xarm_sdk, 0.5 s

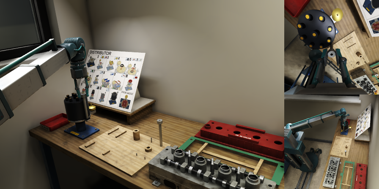R 313 -704 222, 0 0 -100, -59 -80 0, 23. Base. Camera -609 -66 587, 62 -71 -34, -77 -63 -8
arm.set_servo_cartesian([312.5, -703.7, 222.4, 179.9, 0.1, -36.4])
arm.set_gripper_position(206)
base.move(0.0, 0.0, 0.0)

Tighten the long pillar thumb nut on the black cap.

arm.set_servo_cartesian([312.5, -703.7, 221.4, 179.9, 0.1, -53.1])
arm.set_gripper_position(113)
